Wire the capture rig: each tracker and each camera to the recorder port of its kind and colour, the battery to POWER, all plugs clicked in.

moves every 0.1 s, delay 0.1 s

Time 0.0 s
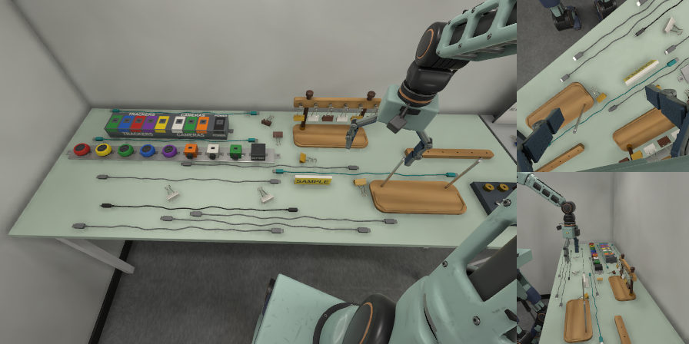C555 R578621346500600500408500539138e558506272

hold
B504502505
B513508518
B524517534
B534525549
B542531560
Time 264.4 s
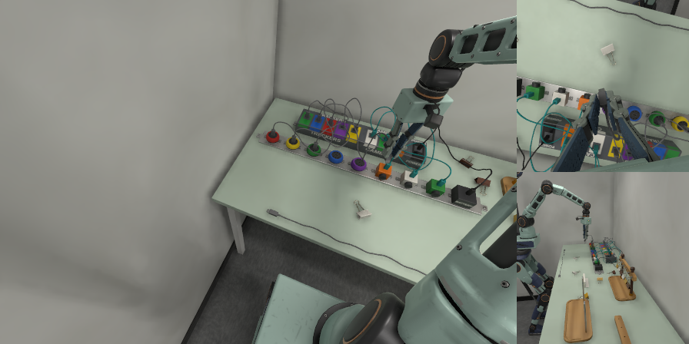C555 R596630357500600492400499494015e580521285

R476508524515511500500
R477512524516511499500
R477516524516511498500
R479520523515510498500
R482523522514510497500
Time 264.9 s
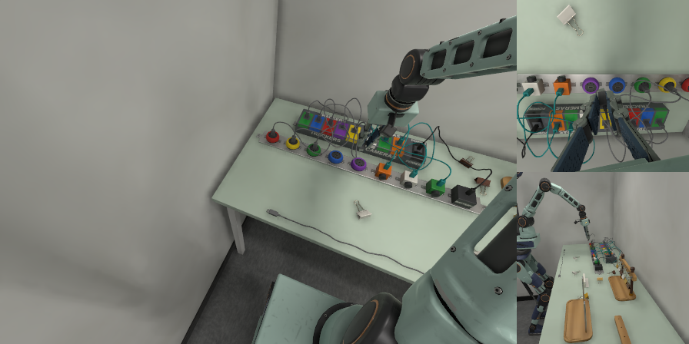C555 R583635371502598521401499514015e573517284

R485524519513510497500
R488524516512509497500
R491524513511508497500
R493524511510507497500
R495524509509507496500
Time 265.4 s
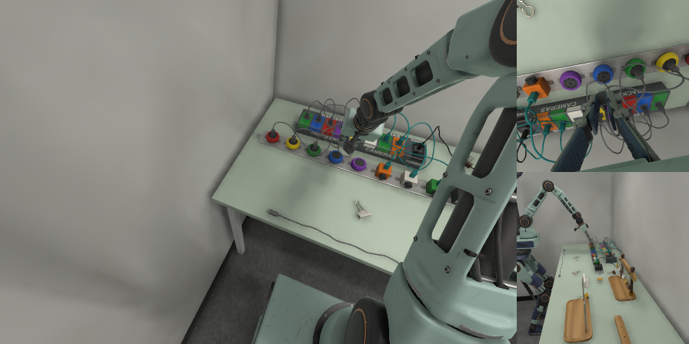C555 R574648382513589544406498533015e556519295

R498521508507506496500
R500519508505504497500
R501516506503502498500
R502510504
R501504502
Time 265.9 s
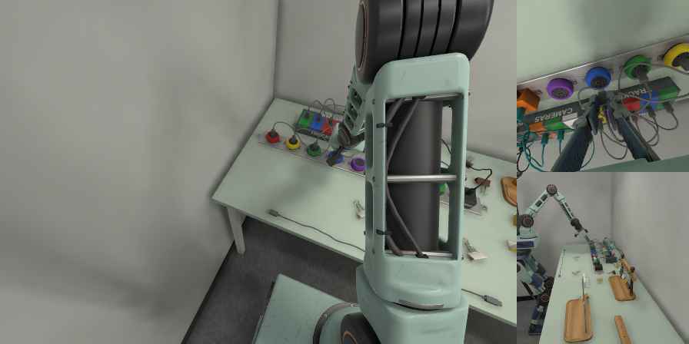C555 R573659386521583552409497540015e533528308

hold
hold
R500500500
hold
hold
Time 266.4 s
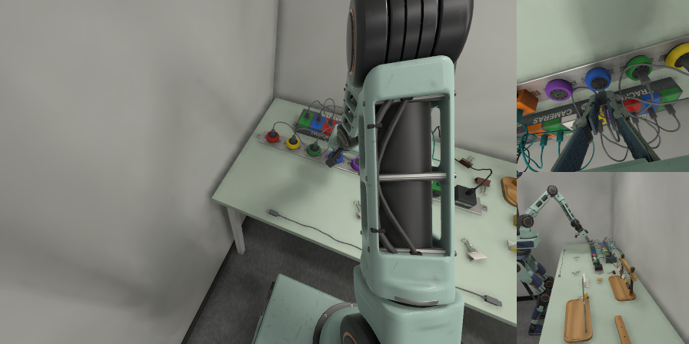C555 R573661386521582552409498540015e533529309

hold
R500503499500501499500
R501505499
R500507499
R500508499500500499500
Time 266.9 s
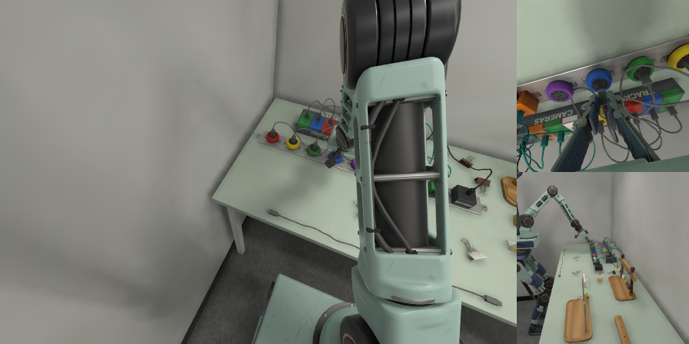C555 R573662386522582552409499541015e531530310

R501507499
R500506499
R500506499
R499506499
hold
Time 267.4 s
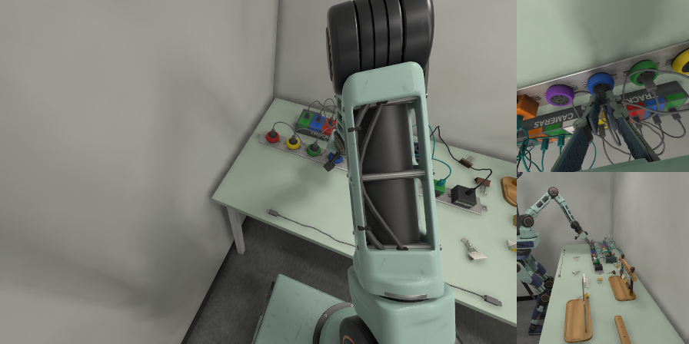C555 R573664386523582553409499541015e528533312

hold
R500507498
R500510498
R500515497497500501500
R500518496495501501500
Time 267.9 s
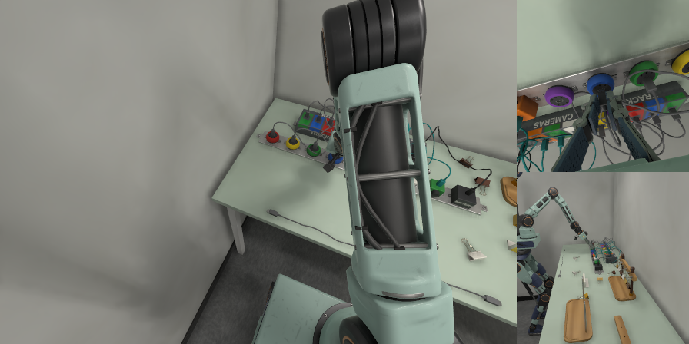C555 R573665386523581554409499541015e528534313

R500520495494500501500
R500518494
R500515495496500501500
R500511496497501500500
R500507498
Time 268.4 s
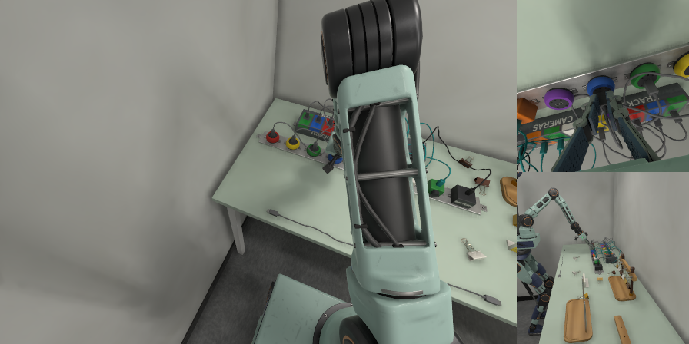C555 R573667387523581553409499541015e528535314

R500503499498500501500
Re502500500
hold
hold
hold
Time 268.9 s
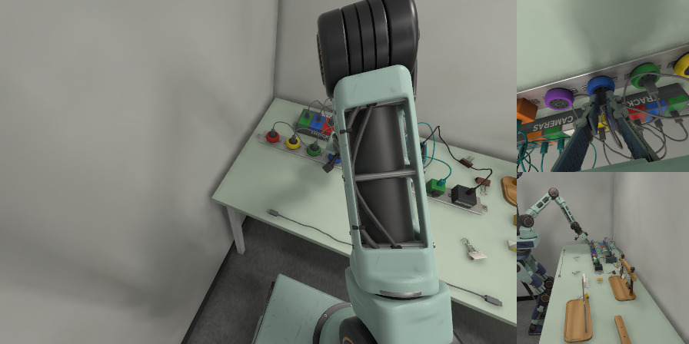C555 R573666386523582553409499541015e527535313

R500501499500500500500
R500500500500500500515
R500499500
hold
hold
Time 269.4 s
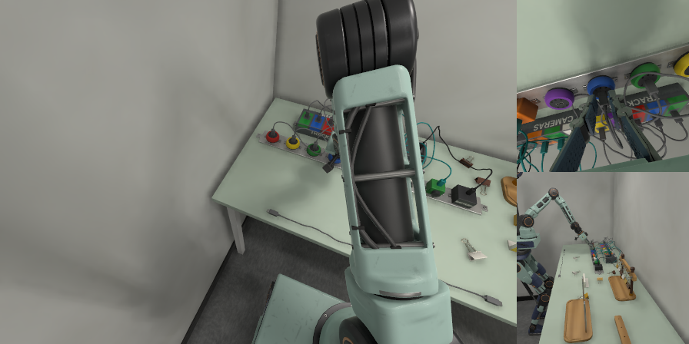C555 R573666386524582553409499542023e526535313

hold
R499498499
R498494497
R497487492
R495479489
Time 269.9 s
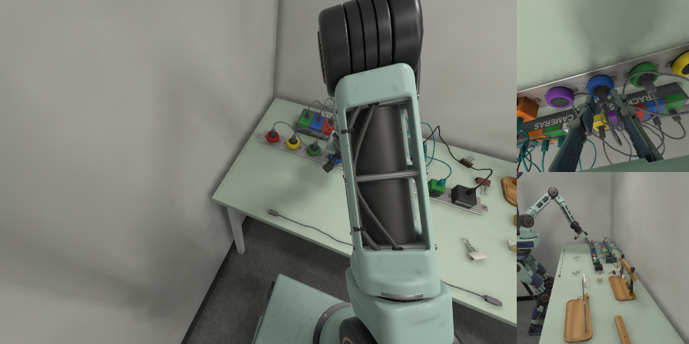C555 R573665385523582553409499541030e526534312

R495472488499502500500
R494468489497504501503
R492469491493507503500
R490471492490510505504
R486473491489512507500
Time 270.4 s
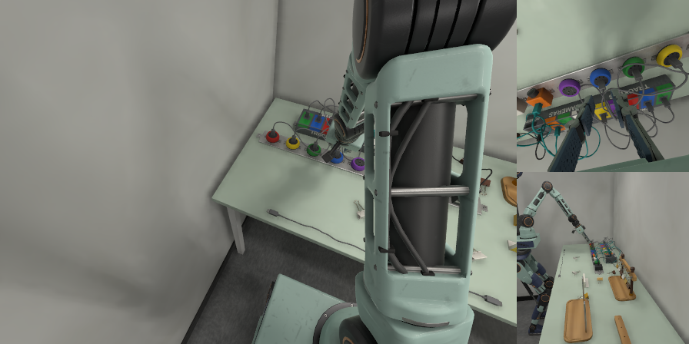C555 R570650380525584548412500547033e529521300

R482477488488512508500
R480482486488512508500
R478486484488513509503
R477489483489513510500
R478491483490513510500
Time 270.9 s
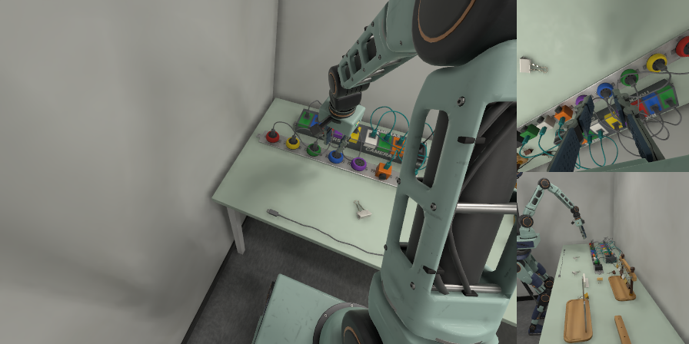C555 R560639373520595523425500566037e538514291

R478493483490513511500
R478495484490512511500
R479497483491512511500
R479498483492513511504
R479499482492513512500
